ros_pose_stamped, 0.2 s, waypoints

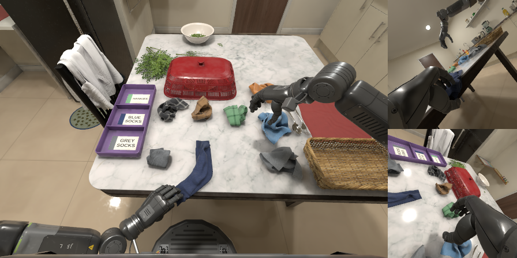R 462 -232 208, 0 0 -100, 82 57 0, 57, tips 15 11 124, 21 82 125, 4 83 125, -13 83 122, -27 85 109. L 237 67 -6, 48 -51 -72, -49 53 -69, 40, tips 15 -20 124, 21 -74 125, 4 -75 125, -13 -73 122, -28 -74 110. Base. Head 0 52. Camera 76 0 644, 60 0 -80, 0 -100 0
right_pose: {position: {x: 0.4624, y: -0.2315, z: 0.2078}, orientation: {x: 0.462, y: 0.887, z: 0.000, w: 0.001}}
right_gripper: {position: 0.0565}
right_thumb: {thumb_x: 0.0146, thumb_y: 0.0108, thumb_z: 0.1244}
right_index: {index_x: 0.0213, index_y: 0.0818, index_z: 0.1254}
right_middle: {middle_x: 0.0041, middle_y: 0.0828, middle_z: 0.1252}
right_ring: {ring_x: -0.0125, ring_y: 0.0829, ring_z: 0.1216}
right_little: {little_x: -0.0274, little_y: 0.0846, little_z: 0.1092}
left_pose: {position: {x: 0.2371, y: 0.0674, z: -0.0064}, orientation: {x: -0.341, y: 0.862, z: -0.348, w: 0.139}}
left_gripper: {position: 0.0395}
left_thumb: {thumb_x: 0.0150, thumb_y: -0.0204, thumb_z: 0.1242}
left_index: {index_x: 0.0213, index_y: -0.0745, index_z: 0.1252}
left_middle: {middle_x: 0.0043, middle_y: -0.0754, middle_z: 0.1253}
left_ring: {ring_x: -0.0126, ring_y: -0.0733, ring_z: 0.1220}
left_little: {little_x: -0.0279, little_y: -0.0743, little_z: 0.1095}
base: {forward: 0.0000, left: 0.0000, turn_left: 0.000}
head: {pan: 0.001, tilt: 0.906}

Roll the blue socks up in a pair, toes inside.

right_pose: {position: {x: 0.4634, y: -0.2322, z: 0.2072}, orientation: {x: 0.462, y: 0.887, z: 0.000, w: 0.000}}
right_gripper: {position: 0.0561}
right_thumb: {thumb_x: 0.0146, thumb_y: 0.0109, thumb_z: 0.1244}
right_index: {index_x: 0.0212, index_y: 0.0819, index_z: 0.1254}
right_middle: {middle_x: 0.0041, middle_y: 0.0830, middle_z: 0.1253}
right_ring: {ring_x: -0.0125, ring_y: 0.0830, ring_z: 0.1216}
right_little: {little_x: -0.0278, little_y: 0.0843, little_z: 0.1091}
left_pose: {position: {x: 0.2391, y: 0.0654, z: -0.0064}, orientation: {x: -0.339, y: 0.856, z: -0.362, w: 0.142}}
left_gripper: {position: 0.0274}
left_thumb: {thumb_x: 0.0154, thumb_y: -0.0269, thumb_z: 0.1232}
left_index: {index_x: 0.0213, index_y: -0.0700, index_z: 0.1247}
left_middle: {middle_x: 0.0043, middle_y: -0.0715, middle_z: 0.1248}
left_ring: {ring_x: -0.0126, ring_y: -0.0703, ring_z: 0.1219}
left_little: {little_x: -0.0278, little_y: -0.0725, little_z: 0.1095}
base: {forward: 0.0003, left: -0.0006, turn_left: 0.000}
head: {pan: -0.001, tilt: 0.904}
